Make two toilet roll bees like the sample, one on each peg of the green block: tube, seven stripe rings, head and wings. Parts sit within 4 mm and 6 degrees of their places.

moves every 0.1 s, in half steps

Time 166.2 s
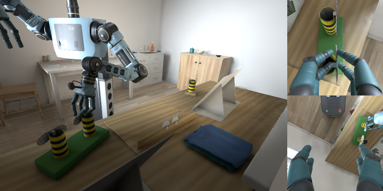C523 R366511397500600500595500467112t519434631i519566631m481566631r481434631e324458461 L432581392481591463411500546008t519512631i519488631m481488631r481512632e490554468

hold
hold
Lt500506500i500495500m500496500r500503499
Lm500495500r500504499
Lm500495500r500505499
hold
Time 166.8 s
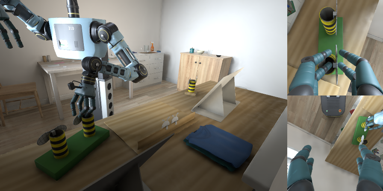C523 R366511397500600500595500467112t519434631i519566631m481566631r481434631e324458461 L432581392481591463411500546017t519517631i519484631m481484631r481516631e490554468

Li500499500r500502500
hold
hold
Le489508503
Le462528515
Le435546528
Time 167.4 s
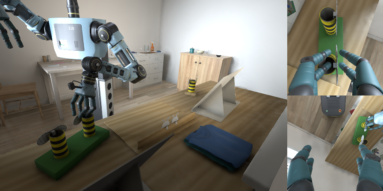C523 R366511397500600500595500467112t519434631i519566631m481566631r481434631e324458461 L432581392481591463411500546019t519518631i519483631m481482631r481517631e488555469

Le414554534
Le404550533
Le401544530
Le420532521
hold
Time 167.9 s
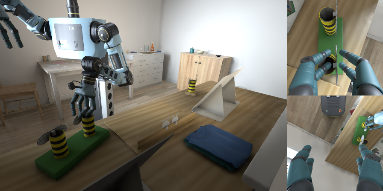C523 R366511397500600500595500467112t519434631i519566631m481566631r481434631e324458461 L432581392480591463411499546019t519518631i519483631m481482631r481517631e469565476

hold
hold
hold
L499472502500498500500t500505500i500494500m500494500r500506500
L504448501500494500500
L532448493500474500500
